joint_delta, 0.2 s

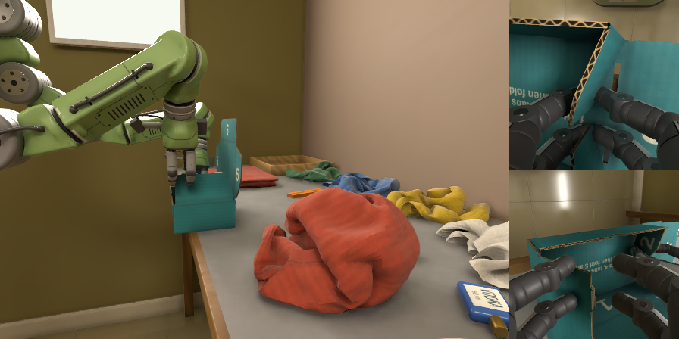R joints -1 -5 39 89 146 158 39, 465 -66 130, 1 51 -86, 0 86 51, 30, tips 18 -23 147, 18 23 146, -18 23 146, -18 -24 146. L joints -2 6 35 60 69 -134 -31, 512 101 17, -10 -31 -94, -6 95 -31, 0, tips 18 6 145, 18 -7 146, -18 -7 146, -18 5 144. Torso joints 768. Base. Camera 428 -740 241, 30 94 -16, 95 -30 0

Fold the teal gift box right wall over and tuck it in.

R532501516472494519456499t500500500i500500500m500499500r500502500 L499514483481494508495501t501481489i500530480m500534479r500471483 T499 B500500500
